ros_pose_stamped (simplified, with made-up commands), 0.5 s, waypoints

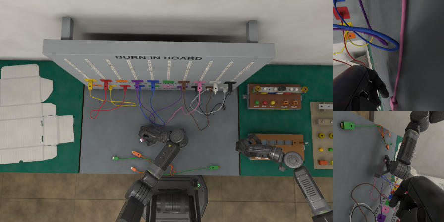R 411 -294 163, 73 34 -59, -43 90 0, 16, tips 17 25 106, 17 69 108, 7 44 74, -10 40 66, -21 39 60. L 398 174 12, -48 65 -58, -80 -59 0, 12, tips 17 -28 107, 18 -65 108, 6 -44 74, -10 -41 66, -22 -39 60. Base. Camera 383 61 1275, 13 -1 -99, 1 -100 1
right_pose: {position: {x: 0.4110, y: -0.2945, z: 0.1626}, orientation: {x: -0.195, y: 0.870, z: 0.098, w: 0.443}}
right_gripper: {position: 0.0164}
right_thumb: {thumb_x: 0.0171, thumb_y: 0.0249, thumb_z: 0.1061}
right_index: {index_x: 0.0173, index_y: 0.0688, index_z: 0.1075}
right_middle: {middle_x: 0.0066, middle_y: 0.0438, middle_z: 0.0739}
right_ring: {ring_x: -0.0097, ring_y: 0.0405, ring_z: 0.0657}
right_little: {little_x: -0.0213, little_y: 0.0390, little_z: 0.0600}
left_pose: {position: {x: 0.3979, y: 0.1740, z: 0.0117}, orientation: {x: -0.794, y: 0.401, z: 0.407, w: 0.205}}
left_gripper: {position: 0.0117}
left_thumb: {thumb_x: 0.0173, thumb_y: -0.0281, thumb_z: 0.1067}
left_index: {index_x: 0.0179, index_y: -0.0655, index_z: 0.1082}
left_middle: {middle_x: 0.0058, middle_y: -0.0440, middle_z: 0.0745}
left_ring: {ring_x: -0.0097, ring_y: -0.0405, ring_z: 0.0662}
left_little: {little_x: -0.0216, little_y: -0.0387, little_z: 0.0600}
base: {forward: 0.0000, left: 0.0000, turn_left: 0.000}

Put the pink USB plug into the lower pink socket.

right_pose: {position: {x: 0.4108, y: -0.2945, z: 0.1626}, orientation: {x: -0.195, y: 0.869, z: 0.098, w: 0.443}}
right_middle: {middle_x: 0.0066, middle_y: 0.0438, middle_z: 0.0736}
right_ring: {ring_x: -0.0097, ring_y: 0.0405, ring_z: 0.0653}
right_little: {little_x: -0.0206, little_y: 0.0388, little_z: 0.0607}
left_pose: {position: {x: 0.3980, y: 0.1733, z: 0.0015}, orientation: {x: -0.795, y: 0.402, z: 0.406, w: 0.205}}
left_gripper: {position: 0.0026}
left_thumb: {thumb_x: 0.0179, thumb_y: -0.0334, thumb_z: 0.1067}
left_index: {index_x: 0.0187, index_y: -0.0565, index_z: 0.1081}
left_middle: {middle_x: 0.0058, middle_y: -0.0440, middle_z: 0.0746}
left_ring: {ring_x: -0.0098, ring_y: -0.0406, ring_z: 0.0655}
left_little: {little_x: -0.0212, little_y: -0.0386, little_z: 0.0592}
